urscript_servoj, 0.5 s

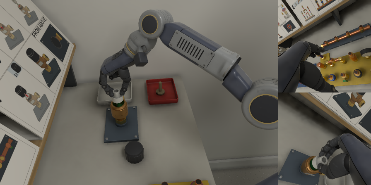R joints 16 33 41 82 -2 -74 -31, 484 -522 150, 2 -1 -100, 89 -45 2, 14, tips 15 33 124, 24 61 125, 7 63 125, -10 43 56, -22 42 51. L joints -71 35 31 104 -40 -98 21, 425 -52 263, 0 0 -100, -100 0 0, 96, tips 15 12 123, 21 -106 124, 4 -106 125, -13 -107 122, -28 -104 102. Torso joints 672. Base. Camera 582 4 591, -23 -73 -65, -94 35 -6
servoj([0.2741, 0.5681, 0.7092, 1.4346, -0.0309, -1.2871, -0.5450]) # right
rq_move(217) # right
set_thumb([0.015, 0.033, 0.124]) # right
set_index([0.024, 0.061, 0.125]) # right
set_middle([0.007, 0.063, 0.125]) # right
set_ring([-0.010, 0.043, 0.056]) # right
set_little([-0.022, 0.042, 0.051]) # right
servoj([-1.2380, 0.6053, 0.5377, 1.8126, -0.7019, -1.7169, 0.3681]) # left
rq_move(0) # left
set_thumb([0.015, 0.012, 0.123]) # left
set_index([0.021, -0.106, 0.124]) # left
set_middle([0.004, -0.106, 0.125]) # left
set_ring([-0.013, -0.107, 0.122]) # left
set_little([-0.028, -0.104, 0.102]) # left
set_torso([0.672])
set_base([0.000, 0.000, 0.0000])

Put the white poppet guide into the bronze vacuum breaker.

servoj([0.2740, 0.5282, 0.7166, 1.3775, -0.0028, -1.1991, -0.5552]) # right
rq_move(255) # right
set_thumb([0.016, 0.045, 0.120]) # right
set_index([0.023, 0.055, 0.123]) # right
set_middle([0.006, 0.056, 0.122]) # right
set_ring([-0.010, 0.042, 0.056]) # right
set_base([0.000, 0.000, 0.0002])
